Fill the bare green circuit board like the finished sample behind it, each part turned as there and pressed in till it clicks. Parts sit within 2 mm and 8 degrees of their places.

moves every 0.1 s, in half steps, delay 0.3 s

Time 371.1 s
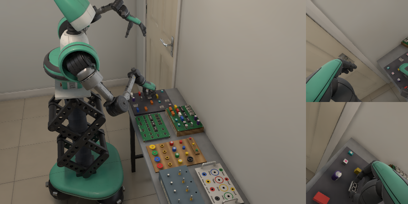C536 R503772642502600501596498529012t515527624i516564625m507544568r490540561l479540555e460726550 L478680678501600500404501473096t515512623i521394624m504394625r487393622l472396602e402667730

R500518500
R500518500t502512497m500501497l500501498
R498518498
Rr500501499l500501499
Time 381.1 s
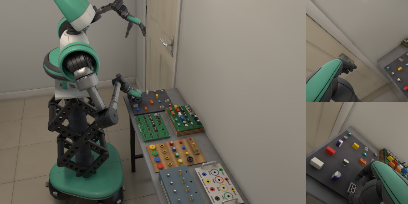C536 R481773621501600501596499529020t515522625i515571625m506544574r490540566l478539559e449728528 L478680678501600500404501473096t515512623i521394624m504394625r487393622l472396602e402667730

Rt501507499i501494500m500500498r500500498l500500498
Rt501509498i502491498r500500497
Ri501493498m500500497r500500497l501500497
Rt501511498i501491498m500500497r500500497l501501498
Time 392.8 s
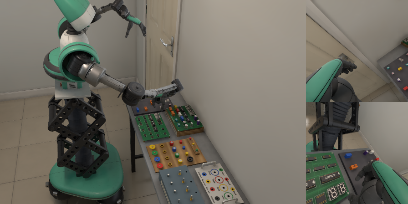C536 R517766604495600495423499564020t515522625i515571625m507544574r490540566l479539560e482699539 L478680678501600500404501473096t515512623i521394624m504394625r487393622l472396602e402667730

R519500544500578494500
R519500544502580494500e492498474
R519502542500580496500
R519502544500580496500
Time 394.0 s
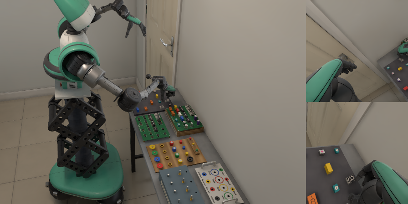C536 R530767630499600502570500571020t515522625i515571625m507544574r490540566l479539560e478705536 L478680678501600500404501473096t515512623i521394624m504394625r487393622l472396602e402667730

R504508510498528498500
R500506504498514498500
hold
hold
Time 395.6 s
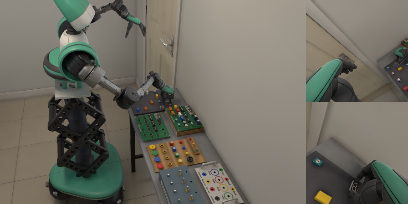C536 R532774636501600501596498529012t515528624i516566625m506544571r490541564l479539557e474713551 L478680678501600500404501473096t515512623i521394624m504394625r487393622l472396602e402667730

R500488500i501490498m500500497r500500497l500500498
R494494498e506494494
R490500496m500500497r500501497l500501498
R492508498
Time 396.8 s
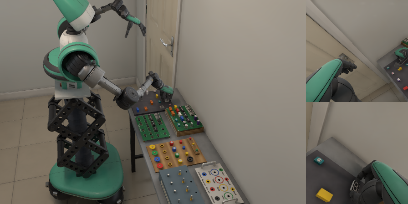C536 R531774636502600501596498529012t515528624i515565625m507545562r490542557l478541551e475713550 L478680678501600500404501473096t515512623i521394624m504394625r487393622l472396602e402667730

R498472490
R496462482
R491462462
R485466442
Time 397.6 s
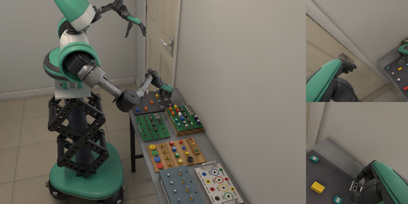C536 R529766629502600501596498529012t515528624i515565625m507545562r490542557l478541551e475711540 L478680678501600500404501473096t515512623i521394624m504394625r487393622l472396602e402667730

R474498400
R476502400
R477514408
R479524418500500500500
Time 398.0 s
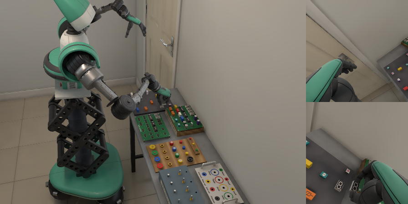C536 R524763609502600501596498529012t515528624i515565625m507545562r490542557l478541551e471707521 L478680678501600500404501473096t515512623i521394624m504394625r487393622l472396602e402667730

R483530438
R489534456
R494528478
R498520490
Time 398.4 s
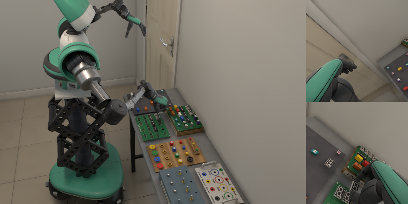C536 R520765591502600501596498529012t515528624i515565625m507545562r490542557l478541551e463701505 L478680678501600500404501473096t515512623i521394624m504394625r487393622l472396602e402667730

R500510496
hold
R500500500
hold
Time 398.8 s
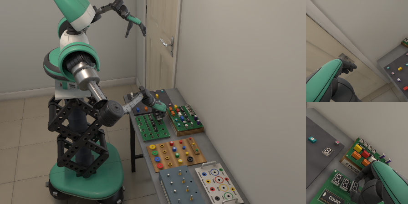C536 R518770585502600501596498529012t515528624i515565625m507545562r490542557l478541551e460700501 L478680678501600500404501473096t515512623i521394624m504394625r487393622l472396602e402667730

hold
R498502500500500502500
R498504500500502504500
R500506500
R500506500
R500506500
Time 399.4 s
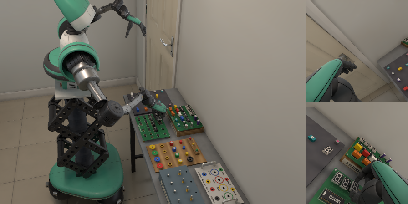C536 R518771584501600501596498529012t515528624i515565625m507545562r490542557l478541551e459700501 L478680678501600500404501473096t515512623i521394624m504394625r487393622l472396602e402667730

R500506500
hold
hold
hold
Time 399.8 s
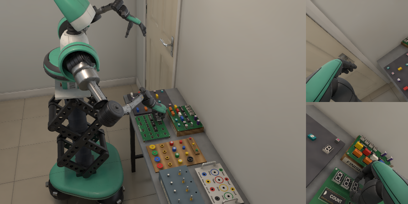C536 R518772584500600501596500528012t515528624i515565625m507545562r490542557l478541551e460700502 L478680678501600500404501473096t515512623i521394624m504394625r487393622l472396602e402667730

hold
R498500500t501508498i501493498r500501499
Rt500503499i500498499r500500499
R500500500t500499500i500501500r500499500
Rt500498500i500501500r500499500
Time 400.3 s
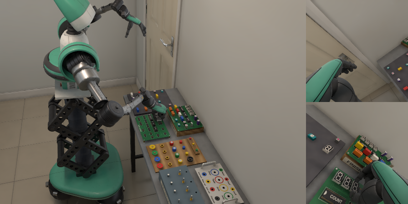C536 R518773584500600501596499528012t515528624i515565625m507545562r490542556l478541551e460701502 L478680678501600500404501473096t515512623i521394624m504394625r487393622l472396602e402667730

R500498500t500498500i500501500
Rt500498500i500502500r500501500
Rt500498500i500502500
Ri500502500m500500501r500500501l500500501
R500498500t500498500i500502500m500499505r500499504l500500503
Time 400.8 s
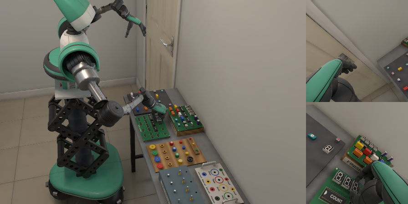C536 R518773584500600501596500528015t515526624i515567625m507545562r490542556l478541551e460701502 L478680678501600500404501473096t515512623i521394624m504394625r487393622l472396602e402667730

R500488500504500498500m500498507l500499503
R500476500506498496500m500499508r500497504l501498506
R504474500508498496500m500500506r500499505
R510482500508500498500m500500505l500500503
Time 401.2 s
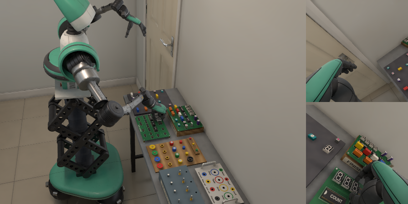C536 R518773584500600501596500528018t514524624i515570625m507544565r490541559l478541553e460700502 L478680678501600500404501473096t515512623i521394624m504394625r487393622l472396602e402667730

R520490504506500498500m500500502r500501503l500500502
R530496506504500498500m500500502r500500502
R530500506
R520502504r500500501e512498508
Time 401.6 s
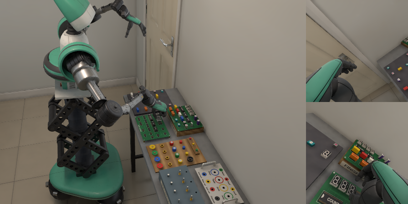C536 R519768585502600507596496529019t514523624i515571625m507543573r490540564l478539558e459698500 L478680678501600500404501473096t515512623i521394624m504394625r487393622l472396602e402667730

R510502500
hold
hold
hold
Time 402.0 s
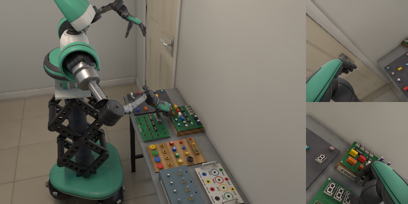C536 R524768586503600508596495529019t514523624i515571625m507543574r490540566l478539559e460699502 L478680678501600500404501473096t515512623i521394624m504394625r487393622l472396602e402667730

R500504500
R498508500
R498514500
R498520498
R496522498
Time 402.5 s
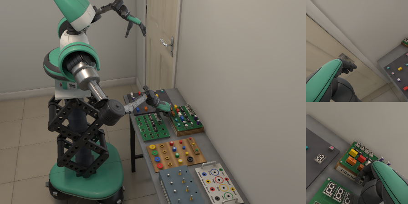C536 R525769586503600508596495529019t514523624i515571625m507543574r490540566l478539559e461699502 L478680678501600500404501473096t515512623i521394624m504394625r487393622l472396602e402667730

R496528496t501500501
R498532496
R498534496
Rt502498502
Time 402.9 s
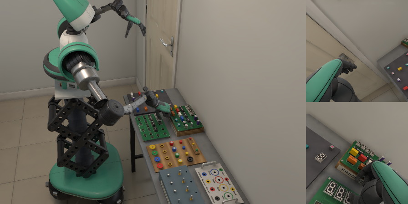C536 R524770586503600508596494529018t514524623i515571625m507543574r490540566l478539559e461699502 L477680678501600500404501473096t515512623i521394624m504394625r487393622l472396602e402667730

hold
Rt502497502
hold
Rt502496502
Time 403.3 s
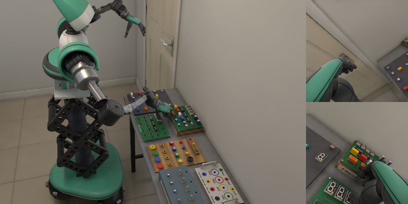C536 R524770586502600508596495529017t514525624i515571625m507543574r490540566l478539559e461699502 L477680678501600500404501473096t515512623i521394624m504394625r487393622l472396602e402667730

R498524498
R500508500t503496502
R502494504500500498500t503495502
R500484506
R498472514t502496500
R498464524498500498500t499501499
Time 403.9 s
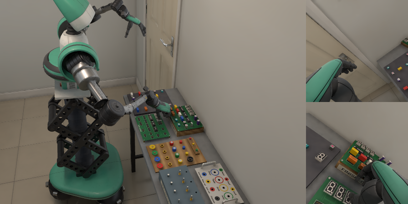C536 R524770585502600508596496529018t515524625i515571625m507543574r490540566l478539559e461699502 L478680678501600500404501473096t515512623i521394624m504394625r487393622l472396602e402668730

R499464544i500501500
R499470564496500500500t498502499
R499484580496500502500
R499498590496500502500e537532577
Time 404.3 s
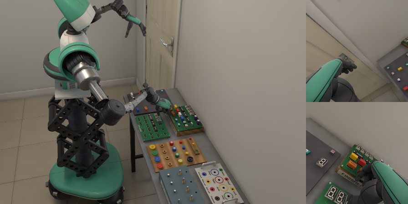C536 R524764589503600507596495529021t517520625i515571625m507543574r490540566l478539559e462699503 L478680678501600500404501473096t515512623i521394624m504394625r487393622l472396602e402668730

R497512590496500502500e535532581
R497520584494500500500e527530580
R497528568
R499530550496500500500
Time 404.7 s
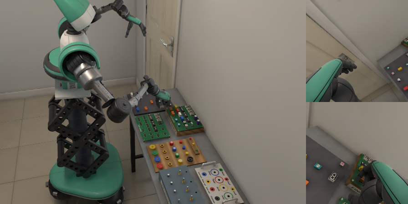C536 R524762605502600505596497529021t515522625i515572625m507543574r490540566l478539559e468705514 L478680678501600500404501473096t515512623i521394624m504394625r487393622l472396602e402667730

R500530528
R500522514
R500514504
hold
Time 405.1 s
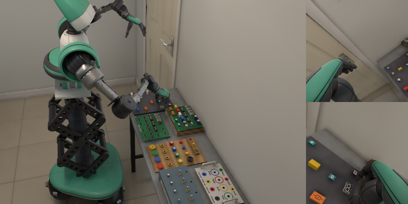C536 R524768618501600501596499529021t515522625i515572625m507543574r490540566l478539559e472710528 L478680678501600500404501473096t515512623i521394624m504394625r487393622l472396602e402667730

R498502500
hold
hold
R500512498
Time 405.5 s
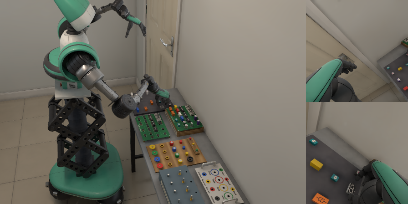C536 R524770619501600501596498529021t515522625i515572625m507543574r490540566l478539559e472711531 L478680678501600500404501473096t515512623i521394624m504394625r487393622l472396602e402667730

R500522498t500503500i500498500
R498522498t500504499i500497499
R500512498t500508499i500493499m500500497r500500498l501500499
Rt500501500i499500500m499500500r500500501l500500501
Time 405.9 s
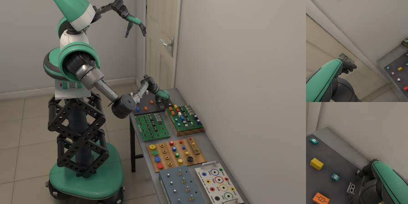C536 R524772619501600501596498529021t515522625i515572625m507543574r490540566l478539559e471712530 L478680678501600500404501473096t515512623i521394624m504394625r487393622l472396602e402667730

R500502500t500503500i500497500m500500499r500500499l501500500
R500504500t500507499i501494499m500500498r500501498l500500498
Rt500509498i501491498m500500497r500500497l501500497
Rm500500497r500500497
Rt501511497i501491498m500500497r500500497l501501498
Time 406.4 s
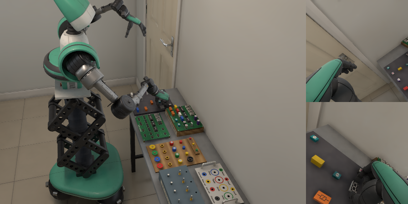C536 R524774619501600501596498529014t515526624i515568625m506543573r490540566l479539559e471713531 L478680678501600500404501473096t515512623i521394624m504394625r487393622l472396602e402667730

R500502498m500500497r500500497l500500498
R500496498t501510498m500500497r500500497l500500498
R500490500m500500497r500500497l500500498
R500486500m500500497l500501498
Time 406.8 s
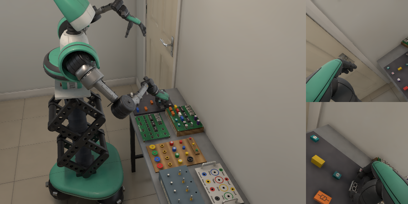C536 R524774619501600501596498529011t515528624i515566625m506543569r490540561l479540556e471713531 L478680678501600500404501473096t515512623i521394624m504394625r487393622l472396602e402667730

R500488500
R496494498m500501498r500501498l500501498
R492500498
R492508498
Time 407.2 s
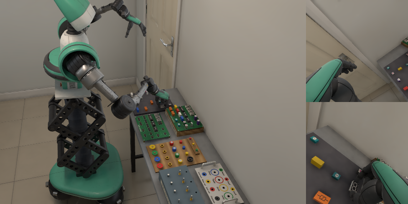C536 R524772618501600501596498529011t515529624i515566625m507543565r490540558l479540553e471712530 L478680678501600500404501473096t515512623i521394624m504394625r487393622l472396602e402667730

R496514498m500501499r499501499l500501499
R498518500
R498518500
R498518500498500502500r500502499
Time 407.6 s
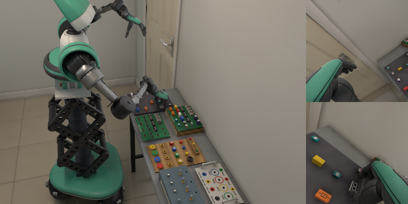C536 R522773618501600501596498529011t515529624i515566625m507544564r490541557l478541552e470712530 L478680678501600500404501473096t515512623i521394624m504394625r487393622l472396602e402667730

hold
hold
hold
hold
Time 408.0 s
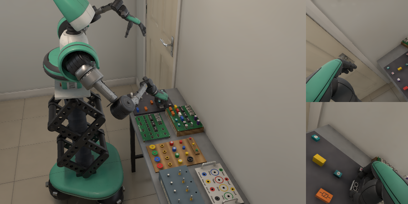C536 R522774618502600501596498529012t515529624i515566625m506545563r490543556l478542551e470713530 L478680678501600500404501473096t515512623i521394624m504394625r487393622l472396602e402667730

R500498498
R500482498e508490494
R500470494e508484488
R500462486e506482480
R499460466
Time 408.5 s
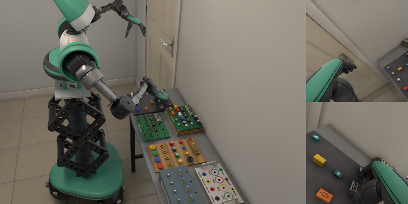C536 R522774618501600501596499529012t515529624i515566625m506545563r490543556l478542551e470713530 L478680678501600500404501473096t515512623i521394624m504394625r487393622l472396602e402667730

R495462446
R495468424
R495478408
R496492400500500500500
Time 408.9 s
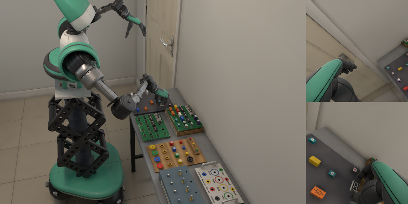C536 R522766614501600501596499529012t515529624i515566625m506545563r490543556l478542551e471710526 L478680678501600500404501473096t515512623i521394624m504394625r487393622l472396602e402667730

R494502400
R493514408e465456431
R493522420
R495530438
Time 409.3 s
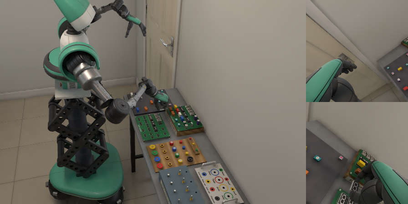C536 R521763595501600501596498529012t515529624i515566625m506545563r490543556l478542551e466703511 L478680678501600500404501473096t515512623i521394624m504394625r487393622l472396602e402667730

R497534456
R500528476
R500520490
hold
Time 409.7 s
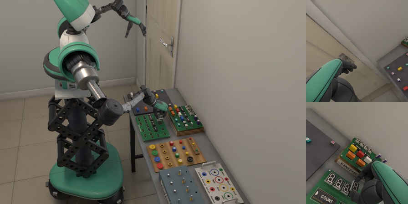C536 R520767580501600501596499529012t515529624i515566625m506545563r490543556l478542551e460696499 L478680678501600500404501473096t515512623i521394624m504394625r487393622l472396602e402667730

hold
hold
R498502498502502502500
R498506498502504502500
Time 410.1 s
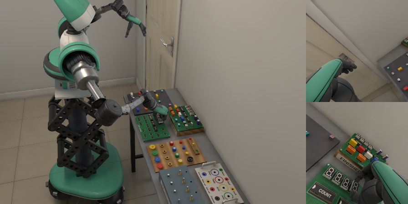C536 R520771578501600501596499529012t515529624i515566625m506545563r490543556l478542551e458696498 L478680678501600500404501473096t515512623i521394624m504394625r487393622l472396602e402667730

R500508498500504502500
R500506500
R500506500
hold
R500502500
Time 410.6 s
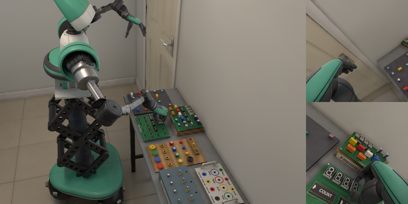C536 R520772578500600501596500527012t515529624i515566625m506545563r490543556l478542551e458697498 L478680678501600500404501473096t515512623i521394624m504394625r487393622l472396602e402667730

Rt502509498
hold
hold
Rt501505499i501495499
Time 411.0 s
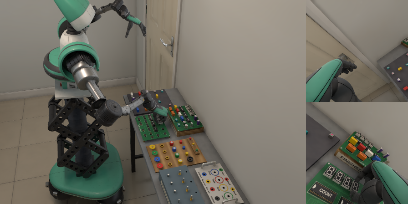C536 R520773578500600501596500527012t515529624i515566625m506545563r490543556l478542551e458697499 L478680678501600500404501473096t515512623i521394624m504394625r487393622l472396602e402667730

Rt499500500i500501500
Rt500499500
Rt500498500i500502500
Rt500498500i500502500
Rt500498500i500502500
